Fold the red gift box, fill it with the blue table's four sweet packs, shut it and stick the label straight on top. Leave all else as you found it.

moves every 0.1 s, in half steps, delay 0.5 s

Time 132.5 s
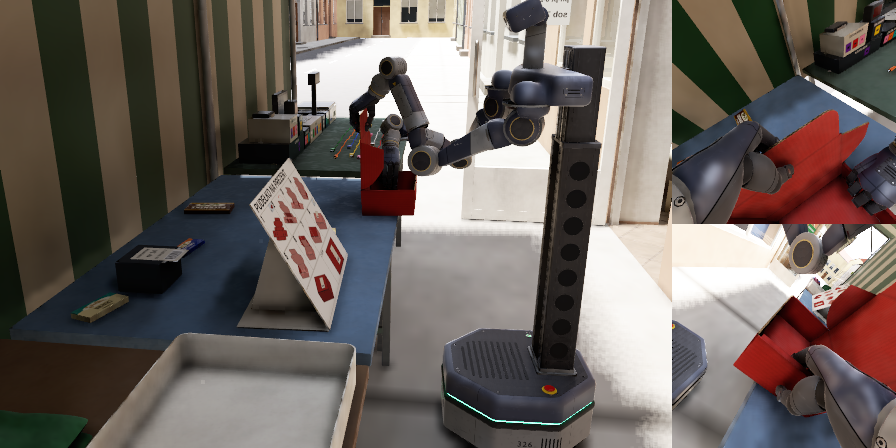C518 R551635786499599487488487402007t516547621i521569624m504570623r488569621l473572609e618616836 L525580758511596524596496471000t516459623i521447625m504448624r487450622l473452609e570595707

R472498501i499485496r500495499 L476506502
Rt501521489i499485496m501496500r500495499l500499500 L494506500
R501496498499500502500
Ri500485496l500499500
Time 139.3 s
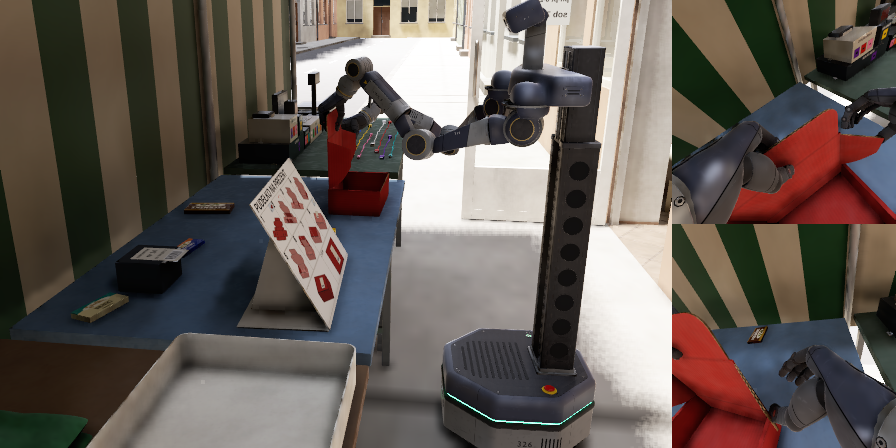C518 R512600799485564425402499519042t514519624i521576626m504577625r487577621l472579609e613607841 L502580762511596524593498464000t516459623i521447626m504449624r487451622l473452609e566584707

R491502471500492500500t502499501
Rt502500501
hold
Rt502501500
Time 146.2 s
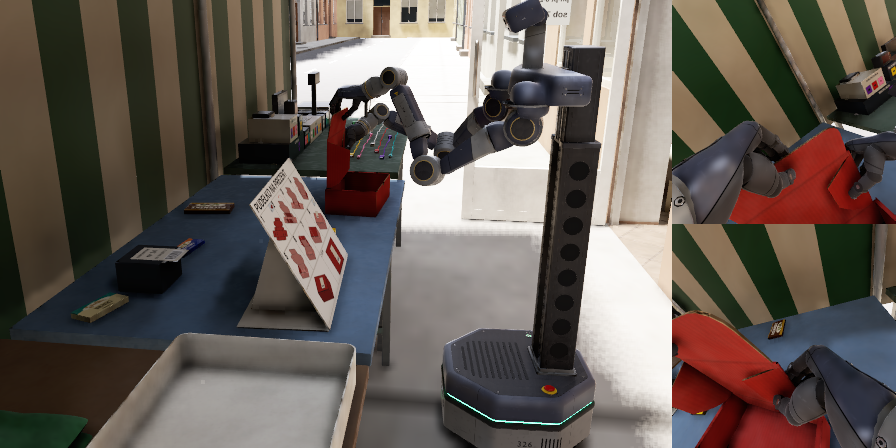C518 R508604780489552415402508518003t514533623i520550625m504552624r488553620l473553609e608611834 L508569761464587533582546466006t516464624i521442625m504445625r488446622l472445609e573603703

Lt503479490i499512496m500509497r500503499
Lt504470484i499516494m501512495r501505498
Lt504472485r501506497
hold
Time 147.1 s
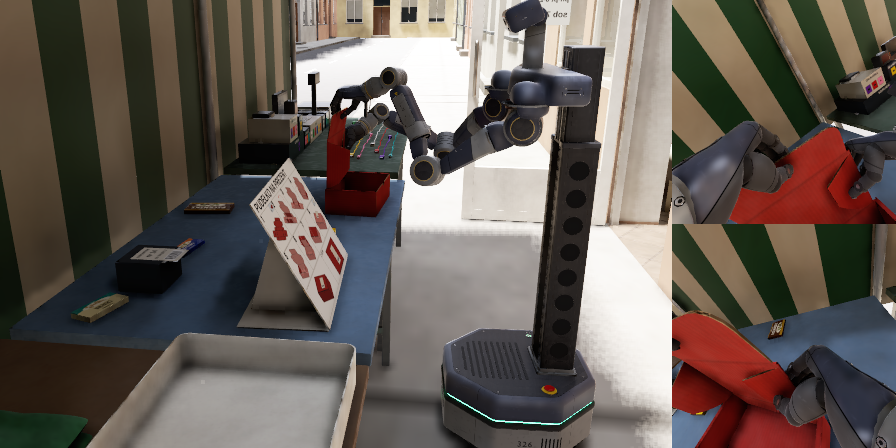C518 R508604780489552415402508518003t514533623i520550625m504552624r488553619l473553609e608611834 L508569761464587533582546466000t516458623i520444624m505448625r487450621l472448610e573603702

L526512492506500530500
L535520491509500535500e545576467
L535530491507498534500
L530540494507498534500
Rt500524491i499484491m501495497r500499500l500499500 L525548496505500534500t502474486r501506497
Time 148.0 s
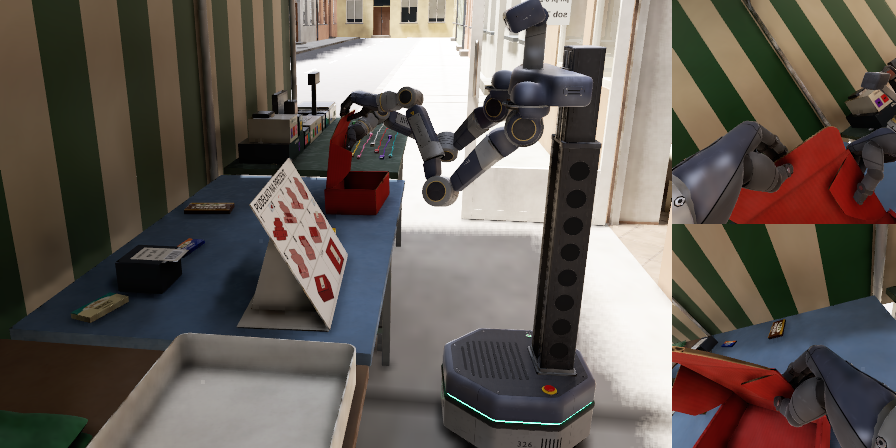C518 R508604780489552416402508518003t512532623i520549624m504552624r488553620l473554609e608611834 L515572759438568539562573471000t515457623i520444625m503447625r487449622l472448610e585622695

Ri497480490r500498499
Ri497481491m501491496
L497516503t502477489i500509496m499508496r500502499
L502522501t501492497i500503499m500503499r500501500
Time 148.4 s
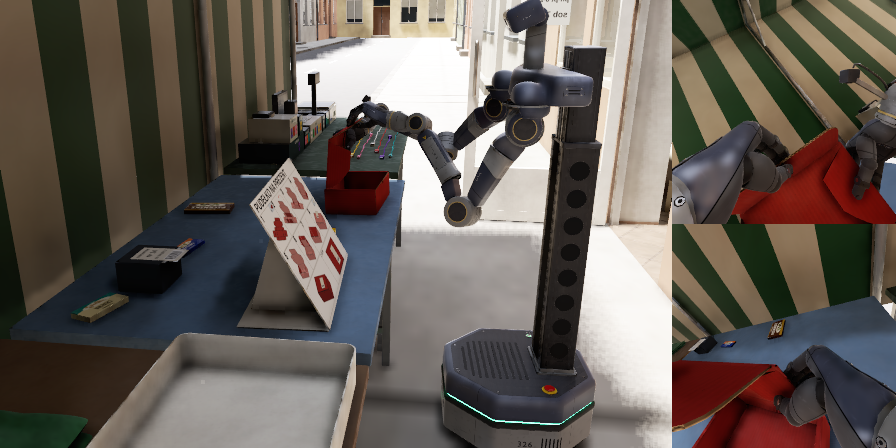C518 R508604780488552416402508519002t513533623i521550625m504552624r488554620l473553609e608611834 L518578758426554541547584473000t516458623i520445624m505447625r488449621l472448610e599632690

L510532497t500501500i500499500m501499500r500499500l500499500
Rt501527489i498480490 L510540497498500493500t500502500i500498500m501498500r500498500l500497500
L506546496498500489500t500502499i500496500m500497500r500497500l500496500
L503548497497500484500t500502499i500496500m500498499r500496500l500495500
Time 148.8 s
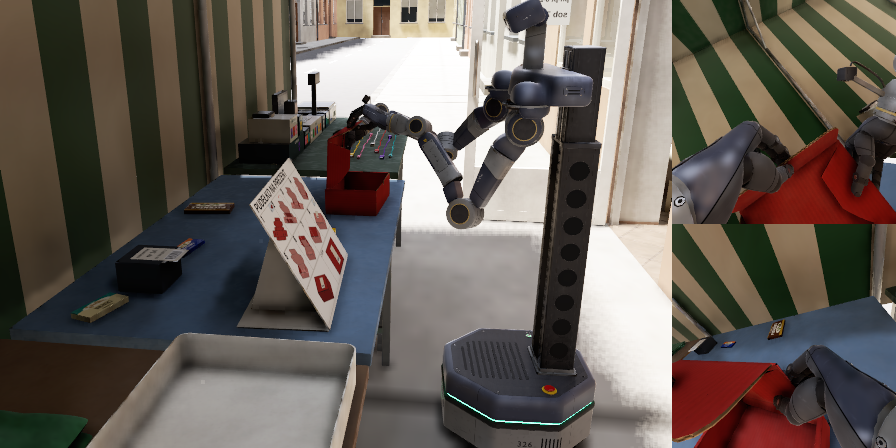C518 R508604780488552416402508519002t513533623i521549625m504551625r488553620l473552609e608611834 L518579758426553541546585473000t516458623i521445624m505447625r488449621l472448610e599633689

L499548497498500482500t500511500i500486501m500491500r500488500l500485500
L496542499498500482500t500515499i500485501m499486498r500484499l500485500
L496530499496500482500t500515499i500491501m499488498r501485499
L503500499495500477500t500506500m498492498r501488498l500492499
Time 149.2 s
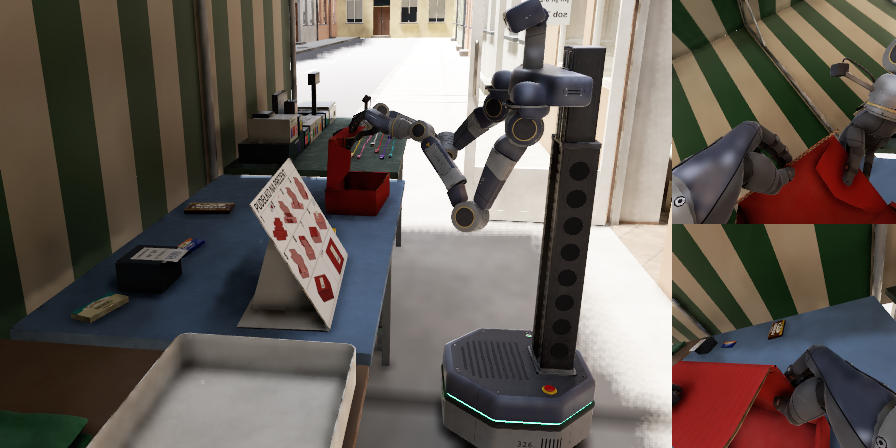C518 R508604780488552416402508519002t513532624i521549625m504551625r488553619l473552609e608611834 L521585757428556541549583472010t516465624i521442624m505439627r487443622l472444610e604635688

L508474496495500473500t500500501r501493499
L510456497495500473500t500497501m499500500r500501500l500497500
L508452496495500477500m500503501r499505501
L505470498496500486500m500505501
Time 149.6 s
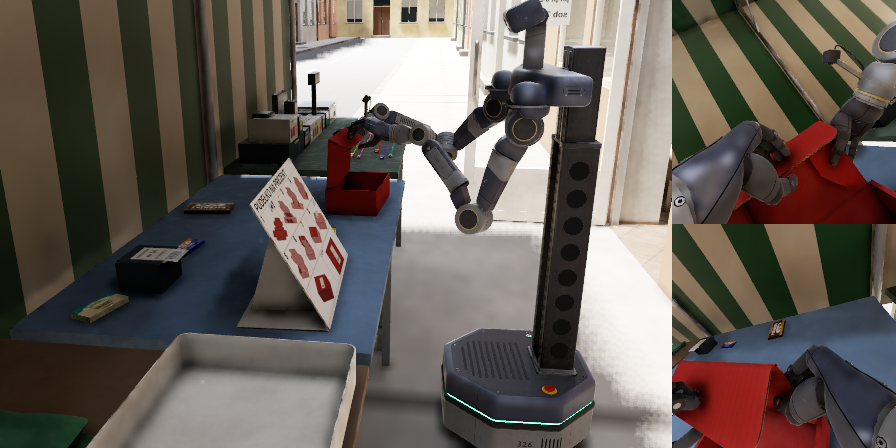C518 R508604780488552415402508519002t513532624i521549625m504551625r488553619l473552608e608611834 L521591757434564540557577471039t515480624i521428625m505425625r487427621l472430610e605636688

L503490497
Rt502528489r499500500
hold
L501500498m501502500
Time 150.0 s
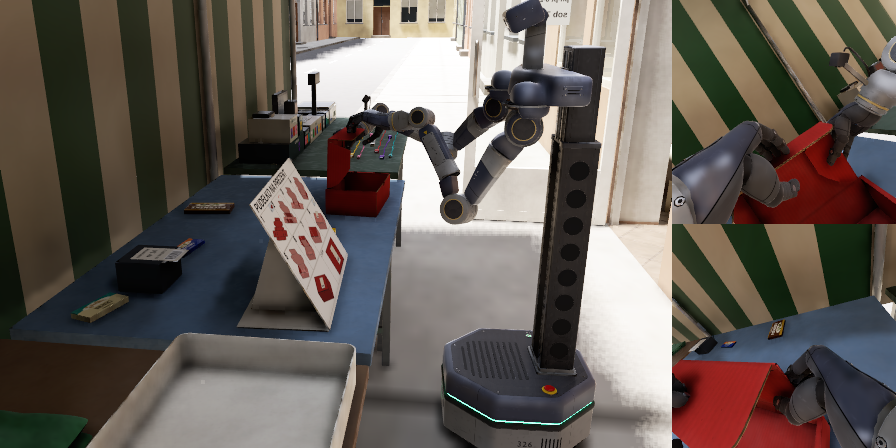C518 R508604780488552415402508518002t513532624i521549625m504551625r488553619l473552608e608611834 L523583756447576537570564469040t516479625i521427626m503423624r488424621l472425609e591627693

hold
Lm501503500
L501502498
hold
hold
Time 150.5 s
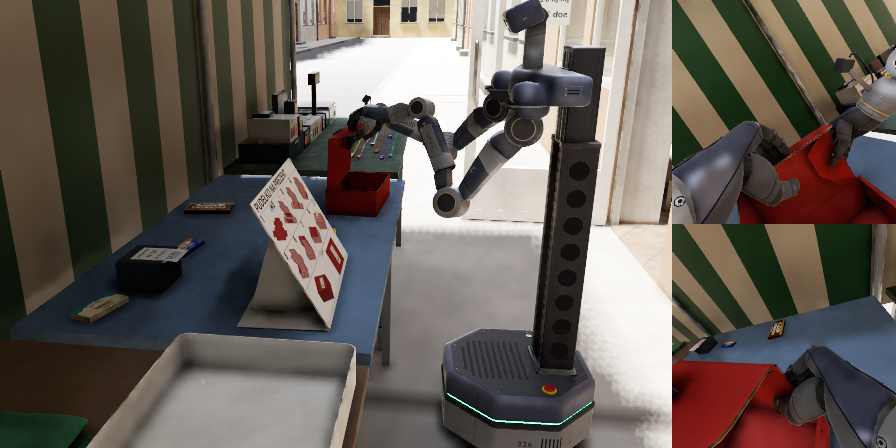C518 R508604780489552415402508518002t513532624i521549625m504551625r487553619l473552608e608611834 L524582756448577536571563468038t515479625i521427626m504426625r487426621l472425609e590626694

hold
R499504497t500515496i499490496m500496498 L518470485500502487500m500503500
R499502497t499500500i500499500m500499500 L538438471500502475500
Rt500499500i500501500m500502500r500502500l500502500 L554430460501502473500m499501500
Rt500498499i500506501m500503499r500503500l500503500 L563440452502502475500m499499500
R506498500506494502500t500498499i500506501m500505500r500505500l500505500 L561450454503502480500m500498500
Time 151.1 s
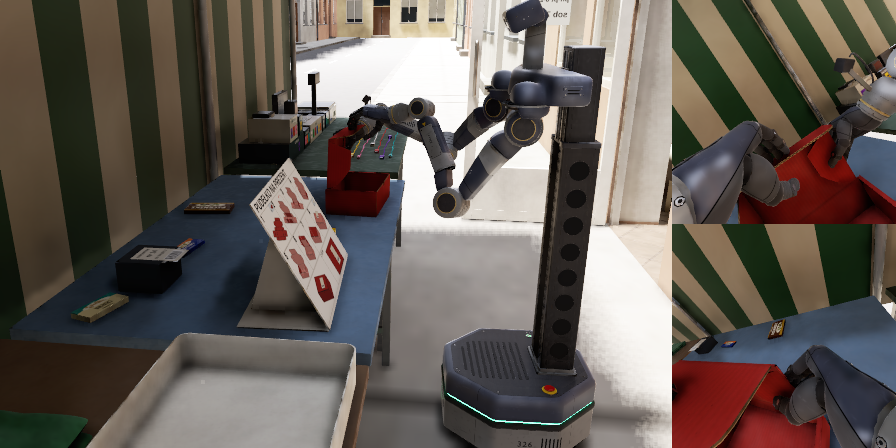C518 R508604780489552415402508518002t513532624i521549625m504551625r487553619l473552608e608611834 L524582756448577536571563468037t515479625i521428626m504427625r487426621l472425609e590626694

R513496505511486506500t501495499i500516501m500511500r500509501l499510501 L549460462502502482500
R521492514515478512500t502487500i500525498m500518501r500513502l498517501 L529476478
R525490526517476512500t502478500i500531496m500519501r500523502l499522501
R524490540510484508500t501477500i500524498m500520501l500520501
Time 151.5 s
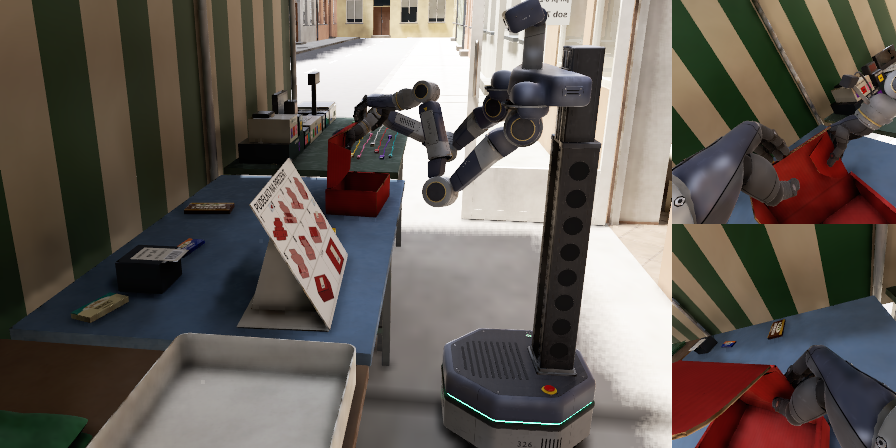C518 R507604780489552416402509518006t513529624i520549625m504552625r487554619l473553608e608611834 L533571750462585537580550467036t515479625i521428626m504429626r487427621l472425609e578613699

R519490555506494502500t500489500i501512500m500515500r500513500l501513500e514486520
R510486563508500501500t500501500i501502501r500507500e508476524
R503480563515500499500t500506500l500504499e500466525
R512474555520500498500i500499501e500464525
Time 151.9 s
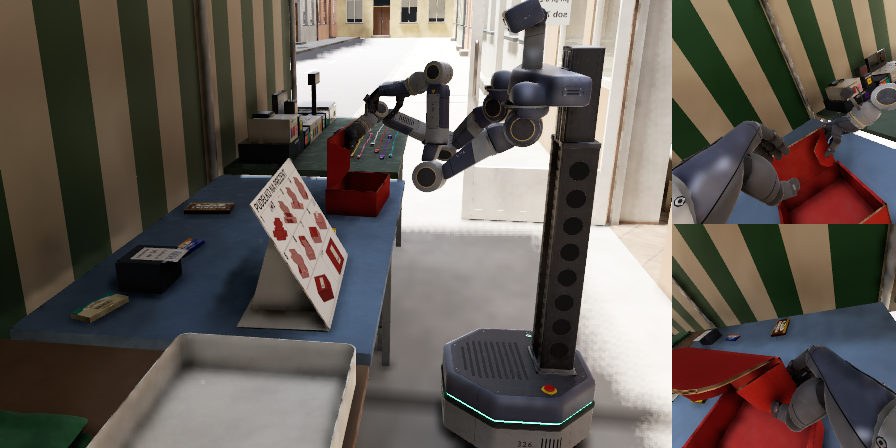C518 R511603782496559420400502507035t514518624i520569625m504567625r487566621l472568610e608609836 L542564744471587539584542467036t515479625i521428626m504427626r487427621l472425609e574606701

R528466546522500499500r500501500e509464529
R542456549525500500500
R549452553530500500500
R544456549528500499500
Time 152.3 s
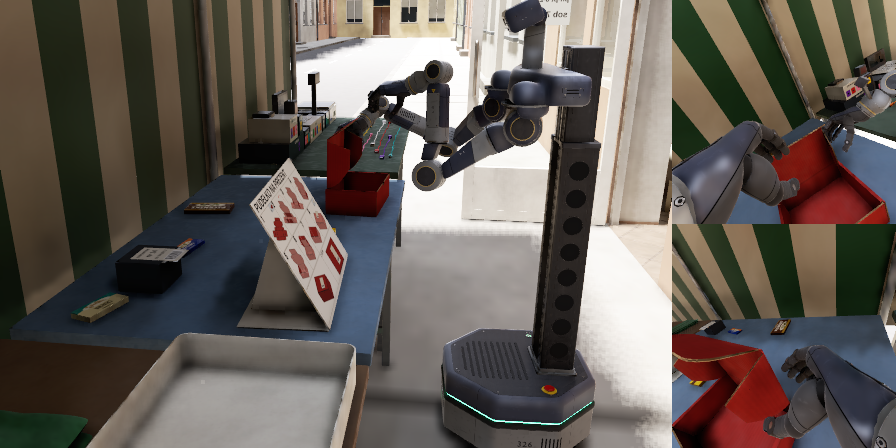C518 R514601797498566425400500502065t515506624i521586625m504585625r487585622l473586610e610604841 L541564744471588539584542467036t515479625i521428626m504427626r487427621l472425609e574606701

R535464538522500499500
R521480520
R507494505504498499500
hold
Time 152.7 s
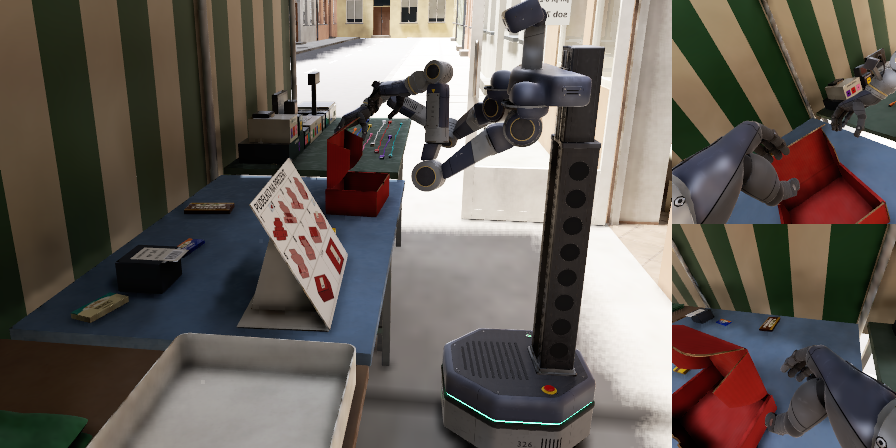C518 R522593809498579439400500503063t515508624i521585625m504585625r487586622l472588609e614596848 L541564744471588539584542467036t515479625i521428626m504427626r487427621l472425609e574606701

R501498496500500500500
hold
hold
hold
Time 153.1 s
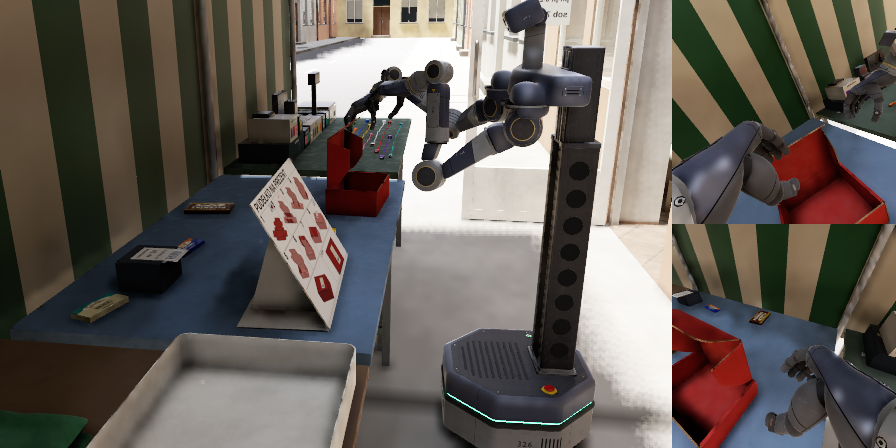C518 R527588815499585447400500503063t515508624i521585625m504585625r487586622l472588609e616591851 L541564744471588539584542467036t515479625i521428626m504427626r487427621l472425609e574606701

hold
L503498497
R504498495
hold
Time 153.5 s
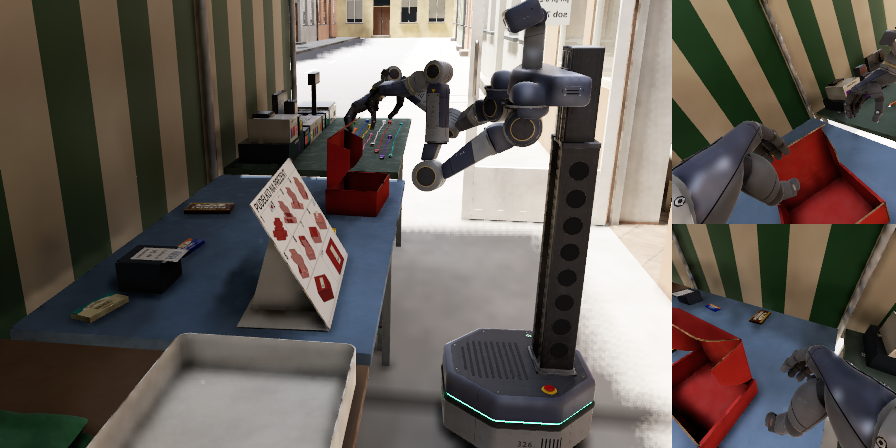C518 R527588815499585447400500502063t515508624i521585625m504585625r487586622l472588609e616591851 L541564744471588539584542467036t515479625i521428626m504427626r487427621l472425609e574606701

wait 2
Lt499502500i500496500
Lt499515501i500481499m500490500r500496501l500499500
Lt500535497i500467495m500471497r500485501l499490499
Lt500547486i500454485m500455489r500465495l497472493
Lt500540482m500460486r500456487l495460482
Lt499522486i500480489r500462483l497465477
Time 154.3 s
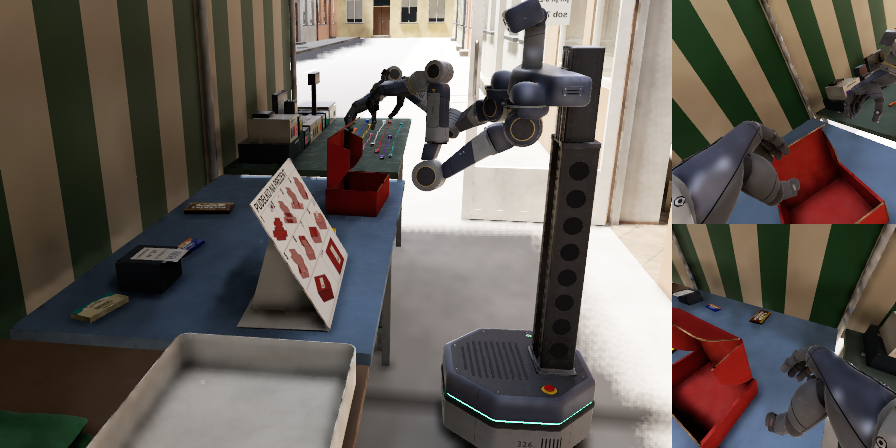C518 R527588815499585447400500502063t515508624i521585625m504585625r487586622l472588609e616592851 L542564744471588539584542467037t515479625i521428626m504427626r487427621l472425609e574606701

Lt500508493i500491493m500487492l501481484
Lt501503496i500495496m500493495r500490494l501491490
hold
L494502487499498497500t500499501i500501501m500501501r500503503l501502502
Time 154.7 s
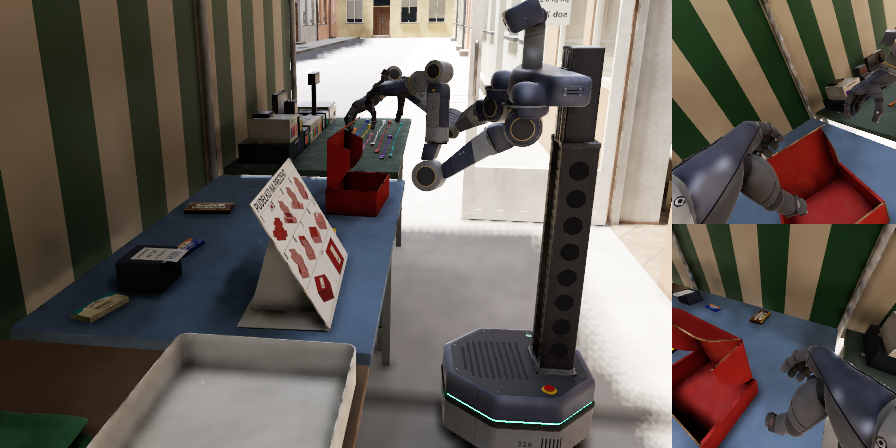C518 R527588815499585447400500502063t515508624i521585625m504585625r487586622l472588609e616592851 L542564744471588539584542467096t515521618i521385616m504389619r487400620l470404606e574606701

L479510469496496494500t500491506i500505503m500504502
L462520451492492493500t500497502i500501500m500501500
L452530437491488490500t500491506i500505503m500502501
L446534430489488490500t500502500i500500501m500501502
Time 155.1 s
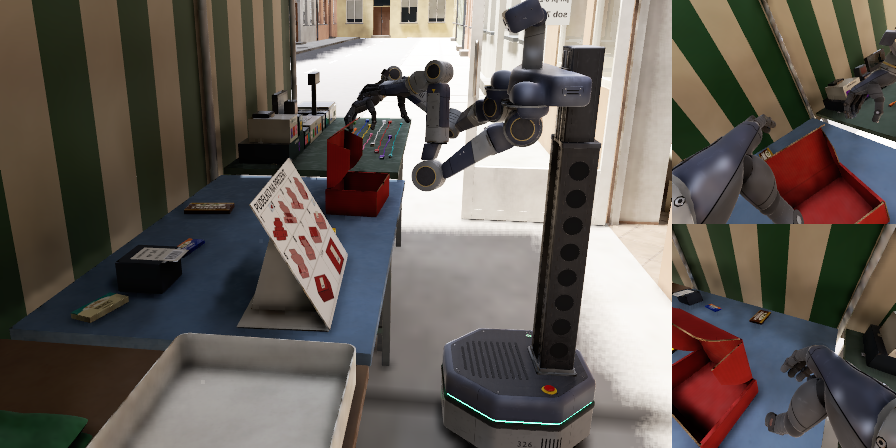C518 R527588815499585447400500502063t515508624i521585625m504585625r487586622l472588609e616592851 L542564744471588539584542467096t515536607i521371607m504370609r487369605l469376584e574606701

L446538430489488490500t500498502i500501501m500501501
L448542431489486490500t500504498i500499500m500500501
L448546431489486490500
L449548433489488490500
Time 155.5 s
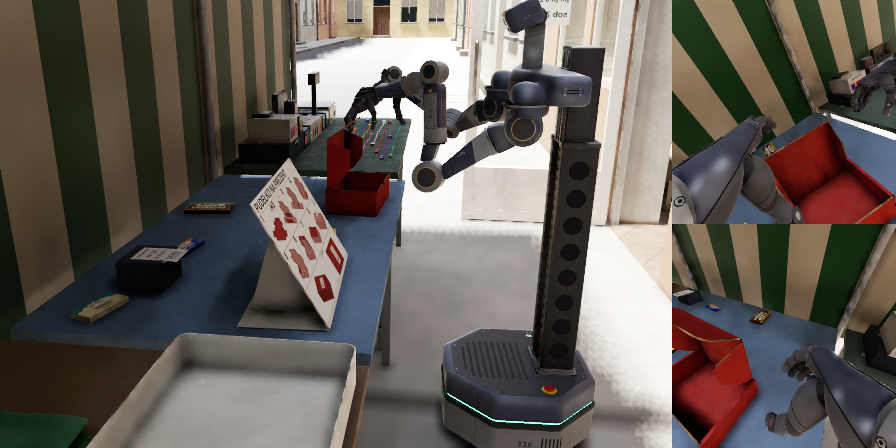C518 R527588815499585447400500502063t515508624i521585625m504585625r487586622l472588609e616592851 L535568736473590534588537469096t515531610i521373609m504372609r487373608l470378587e573607695

L449552435489488490500
L450556436488488492500
L454560439490490492500
L455562442490490492500
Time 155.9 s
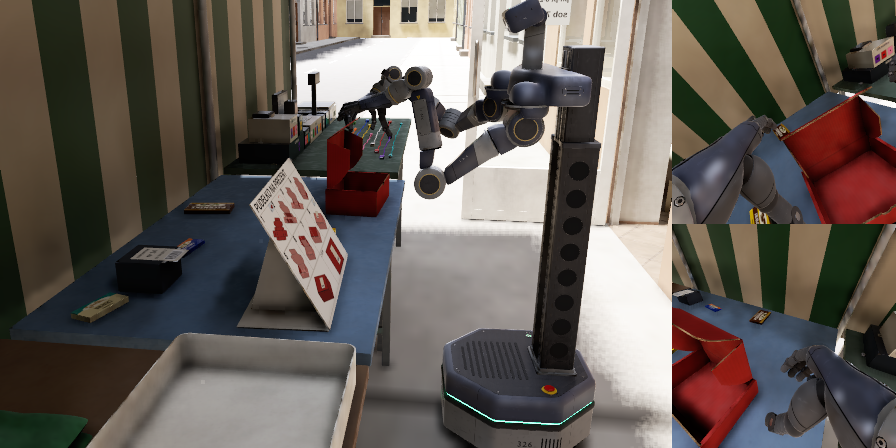C518 R527588815499585447400500502063t515508624i521585625m504585625r487586622l472588609e616592851 L522578719479595522594526476096t515531611i521374610m504373611r487373608l470378587e574610687

L457566442490488492500
L458568445490490492500
L459570447492490493500
L460572450492490493500
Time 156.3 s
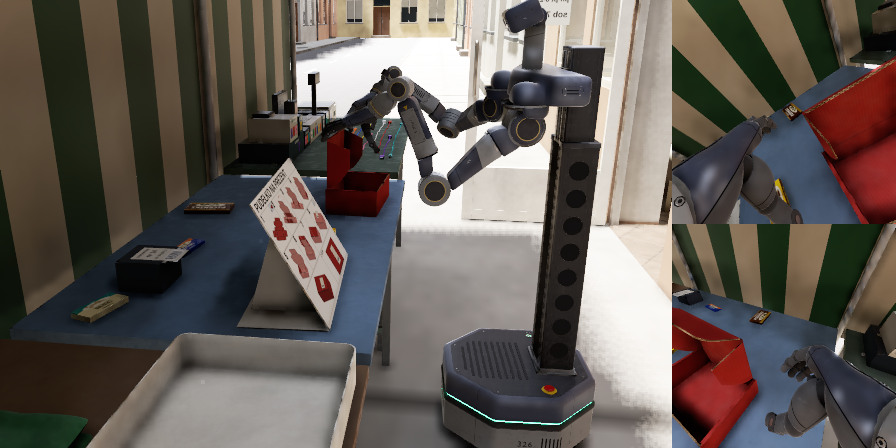C518 R527588815499585447400500502063t515508624i521585625m504585625r487586622l472588609e616592851 L512589707485598513597518482096t515532610i521374610m504373611r487373608l470378587e576613681

L462574451492490493500
L462572451492492493500
L465566454491492495500
L472558460493492495500e503498486
